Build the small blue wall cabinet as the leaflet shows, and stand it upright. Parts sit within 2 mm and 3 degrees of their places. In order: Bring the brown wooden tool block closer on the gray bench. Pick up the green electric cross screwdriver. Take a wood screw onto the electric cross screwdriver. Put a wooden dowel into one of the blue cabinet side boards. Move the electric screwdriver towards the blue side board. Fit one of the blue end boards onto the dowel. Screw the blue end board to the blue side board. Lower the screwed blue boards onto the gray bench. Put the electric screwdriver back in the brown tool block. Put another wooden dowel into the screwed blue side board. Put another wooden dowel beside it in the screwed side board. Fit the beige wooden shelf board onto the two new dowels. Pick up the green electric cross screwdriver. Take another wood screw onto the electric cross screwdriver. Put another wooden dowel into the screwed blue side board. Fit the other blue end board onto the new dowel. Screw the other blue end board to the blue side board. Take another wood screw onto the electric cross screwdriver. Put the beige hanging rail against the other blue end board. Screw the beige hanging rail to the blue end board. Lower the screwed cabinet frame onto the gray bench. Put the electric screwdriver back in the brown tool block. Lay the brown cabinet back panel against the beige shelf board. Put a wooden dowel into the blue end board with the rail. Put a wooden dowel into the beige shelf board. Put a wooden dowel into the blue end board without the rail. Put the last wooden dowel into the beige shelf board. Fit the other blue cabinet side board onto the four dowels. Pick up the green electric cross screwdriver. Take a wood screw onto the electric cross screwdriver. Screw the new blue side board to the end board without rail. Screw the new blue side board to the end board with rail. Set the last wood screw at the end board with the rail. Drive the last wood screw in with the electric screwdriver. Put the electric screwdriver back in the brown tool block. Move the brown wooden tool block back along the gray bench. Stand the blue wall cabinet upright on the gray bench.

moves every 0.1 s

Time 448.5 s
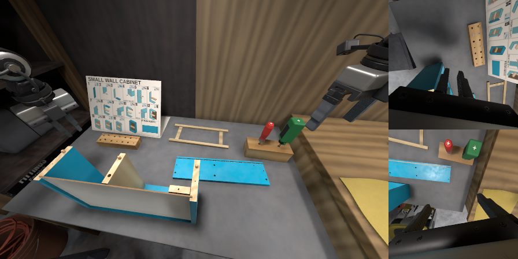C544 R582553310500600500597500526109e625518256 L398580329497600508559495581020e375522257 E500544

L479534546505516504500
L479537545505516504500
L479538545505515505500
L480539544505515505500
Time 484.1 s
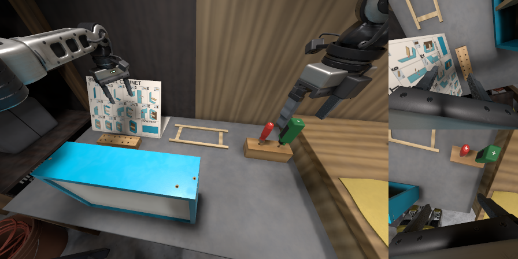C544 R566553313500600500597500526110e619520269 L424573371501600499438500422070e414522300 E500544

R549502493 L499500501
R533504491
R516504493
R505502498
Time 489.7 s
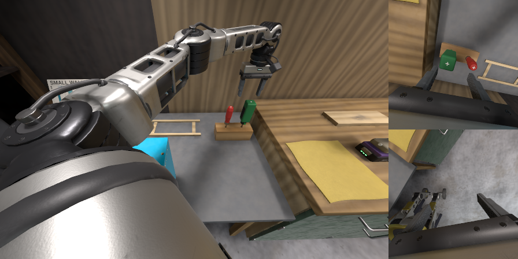C544 R614555218501600500582499443110e602524152 L559573379500600500400500497070e498522341 E550544

R499500501 L499500501 B500500482
B500500491
R500500501 L498500501
hold
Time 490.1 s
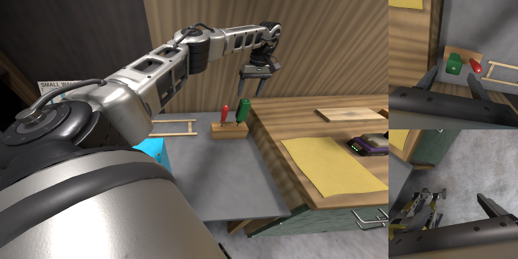C544 R614555219501600500582499443110e602524152 L559573380500600500400500497070e498522341 E550544

L500500500
R500500500
hold
hold
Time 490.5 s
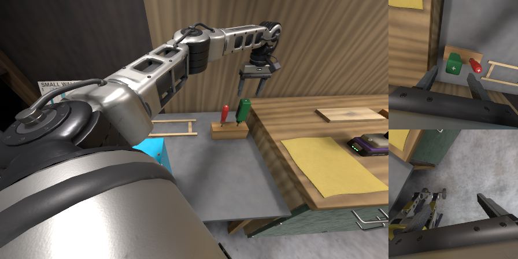C544 R614555219501600499582499443110e602524152 L559573380500600500400500497070e498522341 E550544

L500508500
L500517500
L499530500
L499540500
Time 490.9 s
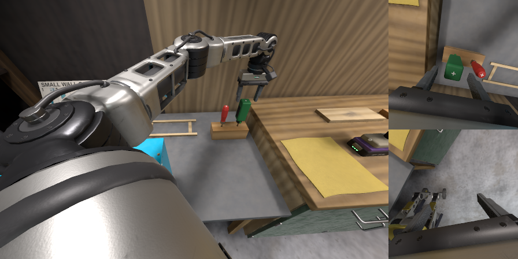C544 R614555219501600499582499443110e602524152 L559582379500600500400500497070e497525341 E550544

L500545500
L501544500
L501533500
L500520500
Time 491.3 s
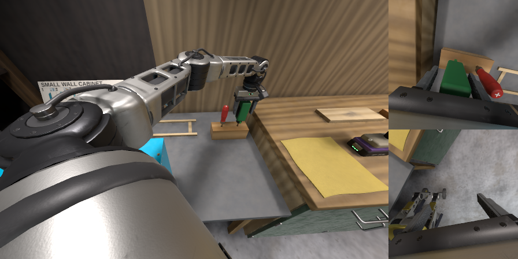C544 R614555219501600499582499443110e602524152 L559599379500600500400500497070e498534341 E550544

L500508500
L500503500
hold
hold
L500500500500500500460
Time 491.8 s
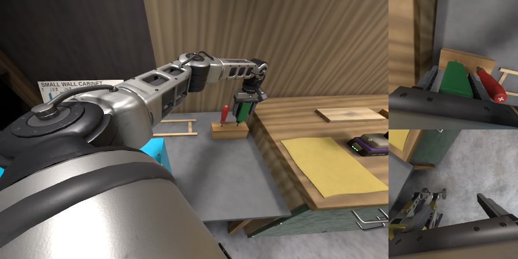C544 R614555219501600499582499443110e602524152 L559600379500600500400500497070e498535341 E550544

L500499500500500500460
L500500500500500500460
L502499500500500500460
L501499500500500500490
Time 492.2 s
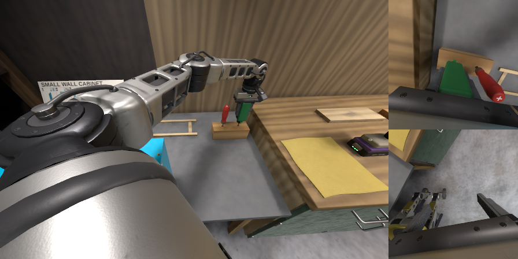C544 R614555219501600499582499443110e602524152 L559600379500600500400500497041e499535341 E550544

L500500500500500499490
L500500500500500499490
hold
hold
